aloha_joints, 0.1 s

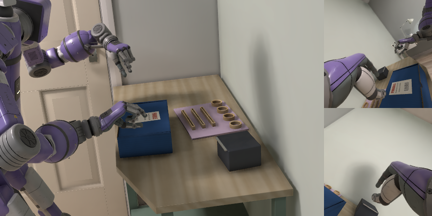R joints 49 46 -87 118 -70 -61 110, 444 -47 172, 81 29 -50, 47 17 86, 9, tips 14 30 124, 16 64 125, 7 43 74, -10 40 66. L joints -2 41 32 117 103 -70 -57, 367 287 227, 34 -39 -86, -50 70 -52, 25, tips 15 -19 125, 15 -74 125, 6 -44 74, -10 -40 66. Torso joints 499. Base. Camera 633 -1491 815, -8 92 -39, 100 4 -9
[-0.031, 0.711, 0.550, 2.046, 1.794, -1.220, -0.987, 0.26, 0.015, -0.019, 0.125, 0.015, -0.074, 0.125, 0.006, -0.044, 0.074, -0.010, -0.040, 0.066, 0.857, 0.810, -1.521, 2.053, -1.224, -1.065, 1.926, 0.09, 0.014, 0.030, 0.124, 0.016, 0.064, 0.125, 0.007, 0.043, 0.074, -0.010, 0.040, 0.066, 0.499, 0.000, 0.000, 0.000]

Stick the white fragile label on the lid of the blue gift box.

[-0.051, 0.716, 0.593, 2.048, 1.821, -1.246, -0.989, 0.25, 0.015, -0.019, 0.125, 0.015, -0.074, 0.125, 0.006, -0.044, 0.075, -0.010, -0.040, 0.066, 0.857, 0.810, -1.521, 2.054, -1.223, -1.065, 1.924, 0.09, 0.014, 0.031, 0.124, 0.016, 0.064, 0.125, 0.006, 0.044, 0.074, -0.010, 0.040, 0.065, 0.499, 0.000, 0.000, 0.000]
